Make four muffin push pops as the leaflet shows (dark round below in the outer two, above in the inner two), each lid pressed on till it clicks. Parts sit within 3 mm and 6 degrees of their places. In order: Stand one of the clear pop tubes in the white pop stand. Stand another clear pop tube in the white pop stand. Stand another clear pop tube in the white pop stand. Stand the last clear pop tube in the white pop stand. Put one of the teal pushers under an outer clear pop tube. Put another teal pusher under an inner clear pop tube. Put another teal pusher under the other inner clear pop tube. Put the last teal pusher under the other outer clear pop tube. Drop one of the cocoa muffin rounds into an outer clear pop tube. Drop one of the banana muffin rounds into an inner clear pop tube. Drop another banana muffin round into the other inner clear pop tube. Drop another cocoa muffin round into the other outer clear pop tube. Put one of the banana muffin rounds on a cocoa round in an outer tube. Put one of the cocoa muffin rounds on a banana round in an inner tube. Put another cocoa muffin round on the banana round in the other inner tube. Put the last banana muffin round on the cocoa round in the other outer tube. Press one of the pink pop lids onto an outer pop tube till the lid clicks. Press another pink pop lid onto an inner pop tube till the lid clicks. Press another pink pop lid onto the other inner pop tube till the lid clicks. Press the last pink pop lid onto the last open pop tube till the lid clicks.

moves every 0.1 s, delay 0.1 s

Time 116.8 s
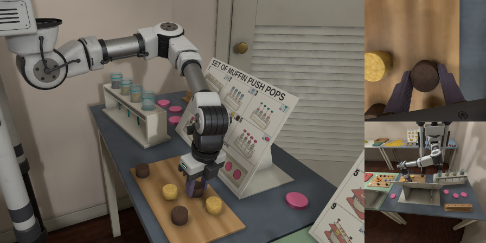C527 R512636413487598517581500558037e491551485

hold
hold
R500500500500500500497
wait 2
R499490503500500500497
R497479508
R491471519
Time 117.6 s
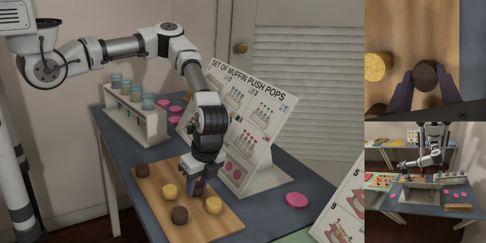C527 R512635413487598517581500558033e491550485

R484469531
R481469538500500500497
R480470540
R480471541
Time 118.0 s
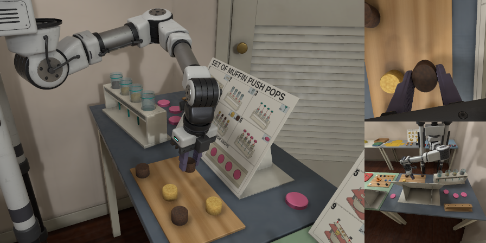C527 R506621425488598517581500558032e481541497

R480472541
R480473542
R479474542
R478475542
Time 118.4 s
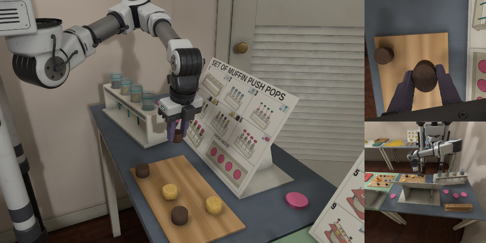C527 R498610441488598517581500558032e463533511

R479476543
R479476544e444495521
R479477544
R478479544
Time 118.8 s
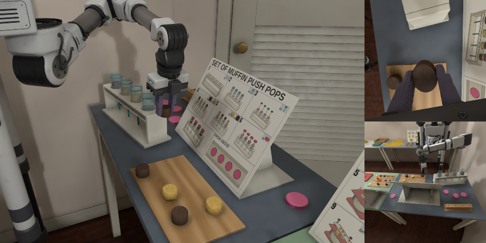C527 R488598462488598517581500558032e439528522

R478480544501500500500
R478483545
R479488544
R483499535
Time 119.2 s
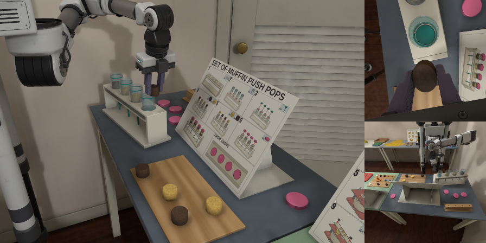C527 R478590481488598517581500558031e414528526

R489507523
R495507511
hold
hold
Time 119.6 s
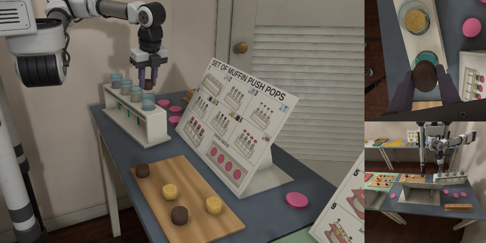C527 R473590492488598517581500558031e401532526

hold
R500505500
R500510500
R500512500
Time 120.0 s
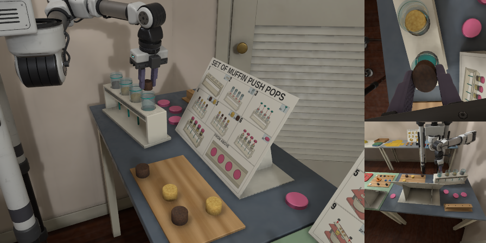C527 R472591492488598517581500558031e402532527

R500511500500500500503
R500506500
R500502500
hold
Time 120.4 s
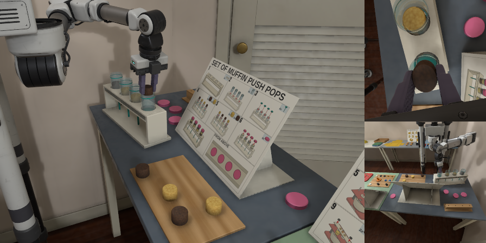C527 R472596492488598518581500558031e402534527

R500500500500500500503
hold
hold
hold
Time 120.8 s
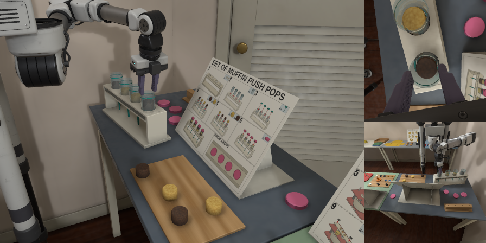C527 R472596492488598518581500558037e402534527

R500500500500500500504
hold
hold
hold
R500500500500500500511
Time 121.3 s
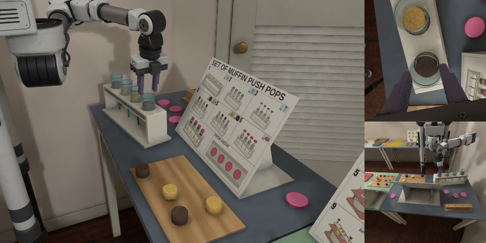C527 R472596492488598518581500558041e402534527

hold
hold
hold
R502494491
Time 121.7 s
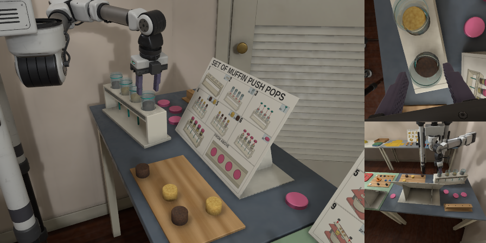C527 R472596492488598518581500558052e402534527

R505489480
R509494466
R512503455
R513511450
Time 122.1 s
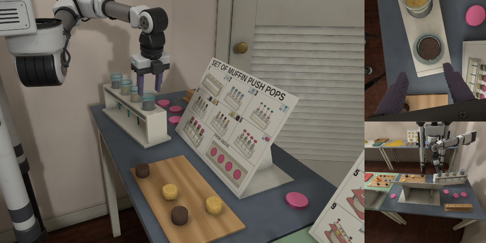C527 R475593481488598518581500558052e410530527

R513515449
R512517450
R512518451
R513520451
